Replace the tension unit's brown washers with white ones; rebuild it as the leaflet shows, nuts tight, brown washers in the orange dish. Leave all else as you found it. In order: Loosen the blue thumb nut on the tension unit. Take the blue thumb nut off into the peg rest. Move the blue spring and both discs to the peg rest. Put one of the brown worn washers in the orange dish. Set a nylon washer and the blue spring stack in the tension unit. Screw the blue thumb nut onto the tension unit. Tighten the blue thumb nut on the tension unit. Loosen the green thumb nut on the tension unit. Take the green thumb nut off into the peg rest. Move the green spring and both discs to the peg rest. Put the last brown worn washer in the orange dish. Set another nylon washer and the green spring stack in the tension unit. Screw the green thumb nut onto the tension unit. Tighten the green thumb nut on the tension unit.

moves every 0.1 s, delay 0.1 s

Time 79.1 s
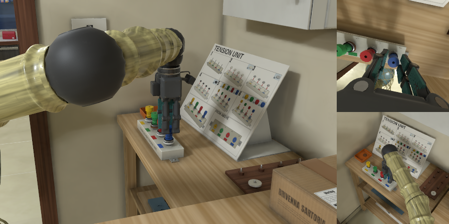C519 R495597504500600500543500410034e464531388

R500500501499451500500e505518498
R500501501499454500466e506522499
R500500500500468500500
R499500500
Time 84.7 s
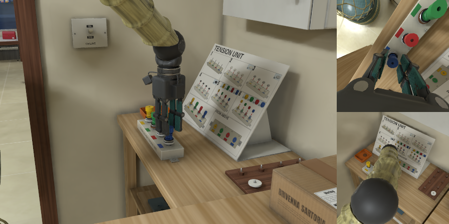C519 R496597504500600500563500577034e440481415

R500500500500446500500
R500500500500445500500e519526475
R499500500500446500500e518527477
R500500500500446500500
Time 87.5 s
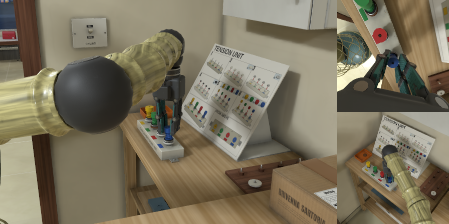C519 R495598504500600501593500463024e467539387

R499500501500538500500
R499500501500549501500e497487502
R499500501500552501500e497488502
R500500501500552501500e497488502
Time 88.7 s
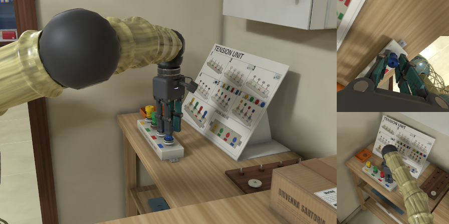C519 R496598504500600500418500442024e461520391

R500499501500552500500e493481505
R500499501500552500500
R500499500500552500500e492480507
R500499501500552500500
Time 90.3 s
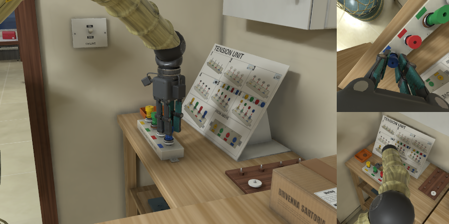C519 R496597504500600500583500556024e440481415

R499499501500552500500e479478530
R499499501500545500500
R499499501500534500500
R500499501499521500500e487490521
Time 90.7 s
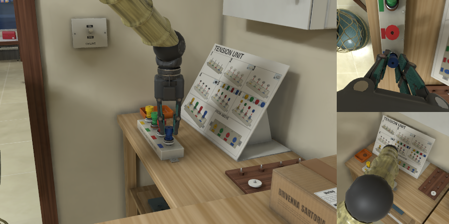C519 R496597504500600501599500488024e432473427

hold
R500499501500502500500
hold
R500499500500501500515
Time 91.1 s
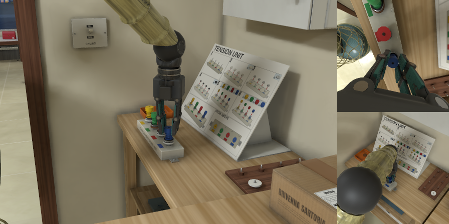C519 R496597504500600500597500476024e430472430

hold
hold
R499500500
hold
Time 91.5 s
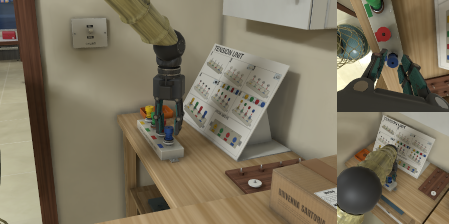C519 R496597504500600500597500475039e430472430

R500495500
R500487500
R499482503500496500500
R498480507500491500500
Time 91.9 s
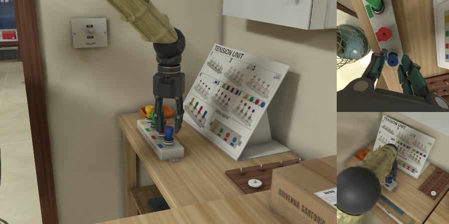C519 R496594504500600500597500476039e428470429

R494483516500487500500
R490487527500485500500e502502506
R487492538500484500500e505506514
R486496543500483500500e506507520
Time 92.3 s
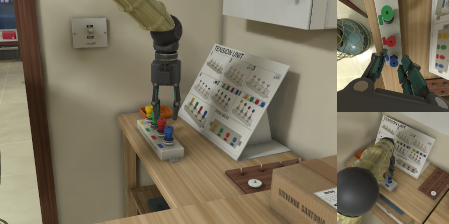C519 R493587513500600500600500496039e428471431

R485499542500483500500e507508522
R487501539500484500500e508509520
R489507531500485500500e509511516
R492511522501487500500
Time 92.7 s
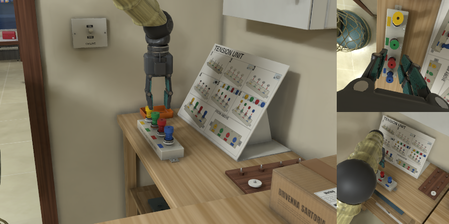C519 R486587532500600499597500523039e432475440

R495513513501492500500
R498511505500497500500
R499507501
R500503499
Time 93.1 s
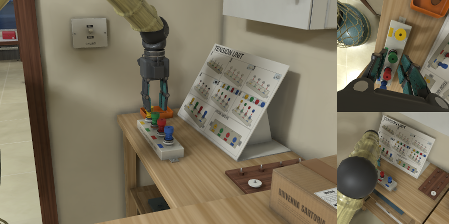C519 R485592536500600500595500531039e434477443

R500501499
hold
hold
R500504500
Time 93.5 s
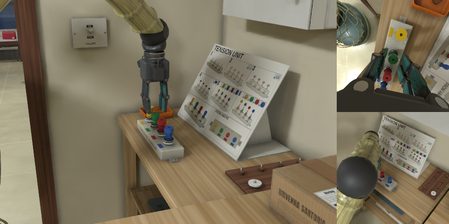C519 R485592536500600500595500531039e434477443

R501510500
R501512500
R500511500
R499506500
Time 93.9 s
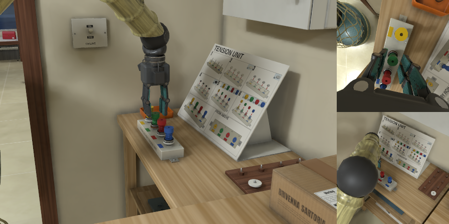C519 R485596536500600500595500531039e435479445

hold
hold
R500500500500500500461
hold
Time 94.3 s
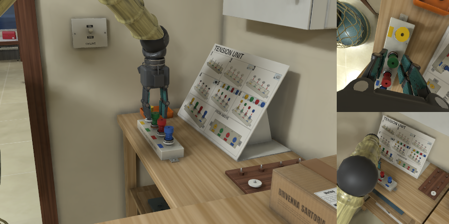C519 R485597536500600500595500531036e435479445

hold
hold
R500500500500493500500e506505493
R500500500500472500500
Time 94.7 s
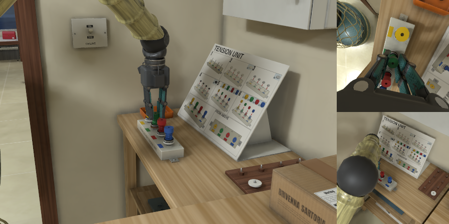C519 R485597536500600500592500539023e436480444

R500500500501453500500e523519477
R500499500501446500500e527524473
R500499501500445500500
R500499501500445500500e524527477
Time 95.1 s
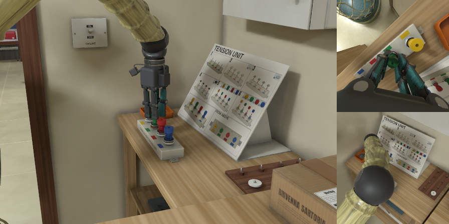C519 R485597536500600499545500589023e445488435

R500499501501445501500
R500499501501445501500e522528481
R500499501500445500500e520528483
R500499501501445500500
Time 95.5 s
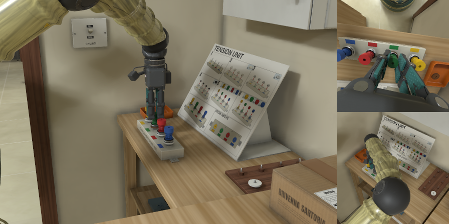C519 R485597535500600499464501593023e455500426

R500499501501444500500e516527487
R500499501500444500500e516528488
R500499501500446500500
R500499501501447500500e512524491
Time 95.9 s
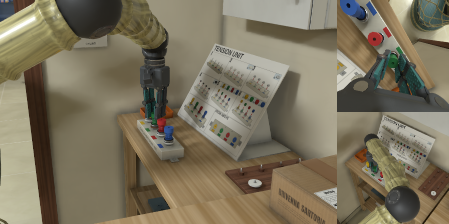C519 R485598535500600499407500536023e461511422

R500499501501447500500e512525491
R500499501500447500500e510522493
R500499501500447500500e509521494
R500499501500448500500e509522495
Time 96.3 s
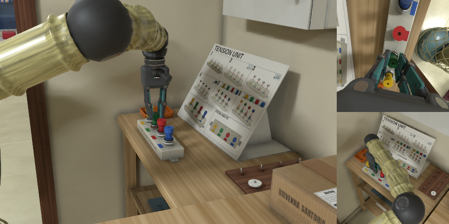C519 R485598535500600500409500458023e465520419

R500499501500448500500
R500499501500448500500e507519496
R500500501500447500500
R500500501500447500500e506519497
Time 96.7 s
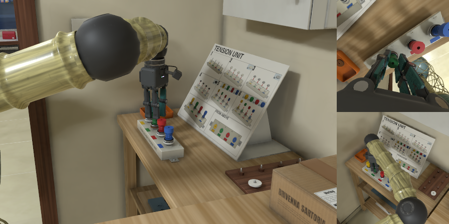C519 R485598535500600500466500406023e468528417

R499500501500448500500
R500500501500448500500e505517498
R499500501500448500500e505518498
R500500501500461500500
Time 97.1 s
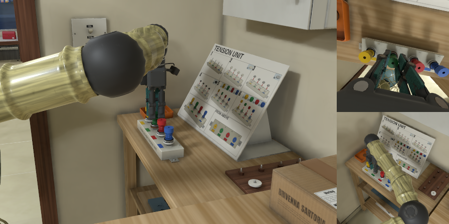C519 R485598536500600500543500410023e470536416

R499500501500483500500
R499500501500496500500
hold
R500500500500500500511
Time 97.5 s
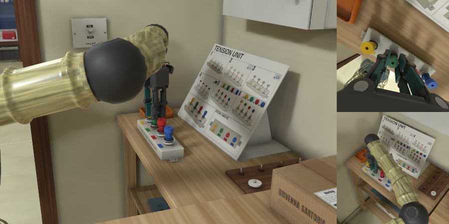C519 R485598536500600500556500417023e471536416

R500500500500501500500
hold
R499500500500515500500e500499500
R499500500500536500500
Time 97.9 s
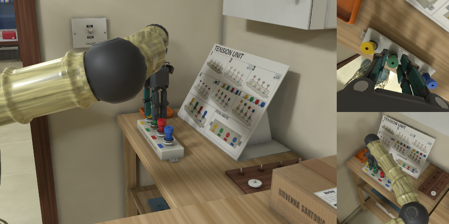C519 R485598536500600500548500413034e471536416

R500499500500548500500e496486501
R500498501500552500500e496487501
R500500500500553501500
R500500500501552501500e495484502
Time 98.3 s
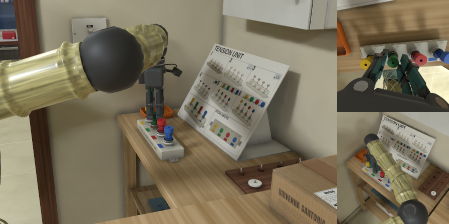C519 R485598536500600500465500406034e469529417

R499499500500552500500
R500499500500552500500e493481502
R500499500500552500500e494484503
R500500500500552500500
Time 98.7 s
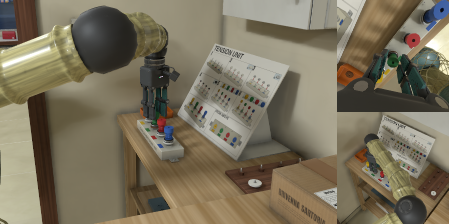C519 R485597536500600500414500450034e466522418

R500500500500553500500e492481504
R500499500500552500500
R500499500501552501500e490479506
R500499500501553501500e489478507
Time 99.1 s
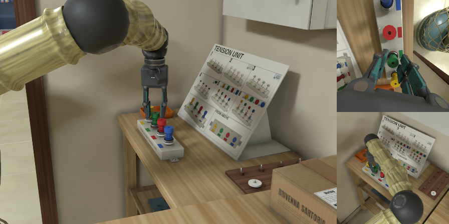C519 R485597536500600500404500527034e462513421

R500500500500555500500e488477509
R500499501500555500500e487476510
R500499500500554500500e486476511
R500500500500554500500
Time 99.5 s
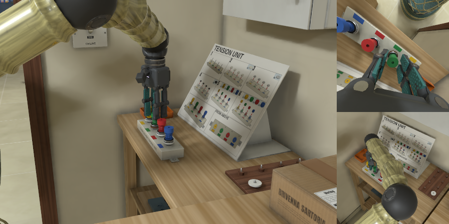C519 R485597536500600500455500589034e456502425

R499500500500555500500e483475514
R499499500500555500500
R500499500500555501500e481476517
R500499500501555500500
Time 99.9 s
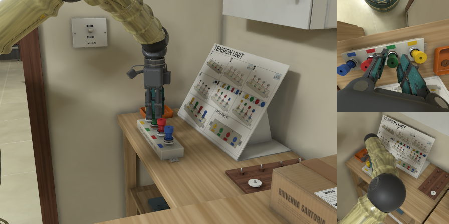C519 R485597536500600500536500593034e448491432

R500500500500554500500e478476520
R500499500500554500500
R500500500500551500466e477480522
R500499500500531500500
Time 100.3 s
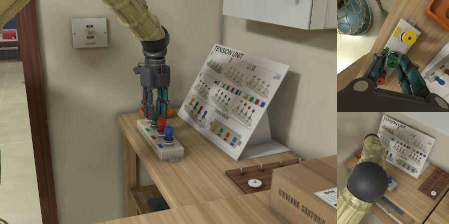C519 R485597536500600500592500539028e438481442

R500499500500510500500
hold
R500499500500495500500
R500499500500475500500
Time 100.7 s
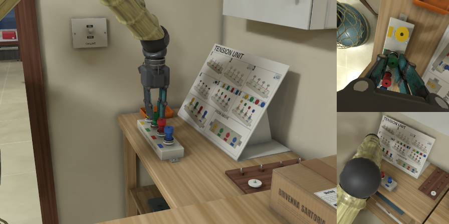C519 R485597536500600500595500532023e437480443

R500499500500455500500e522519478
R500499500500446500500
R500499501501445500500e526526475
R500499501501445500500
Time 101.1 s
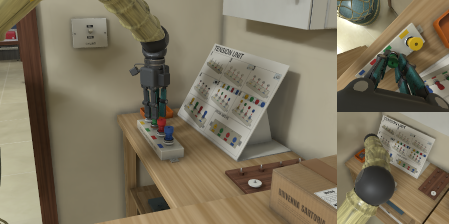C519 R485597535500600500548500587023e446489434

R500499501501445500500e523528479
R500499501500445500500e522530480
R500499501500445501500
R500499501500445501500e518528485
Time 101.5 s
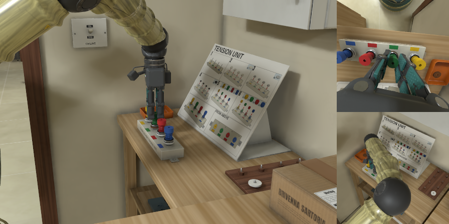C519 R485597535500600500468500595023e455500426

R500499501501445500500
R500499501501445500500e515526488
R500499501500445500500e514527489
R500499501500446500500
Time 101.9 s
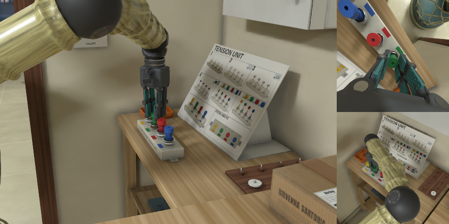C519 R485597535500600500408500540023e461512421

R500499501500447500500e511523492
R500499501500448500500
R500499501500448500500e509522494
R500499501500448500500
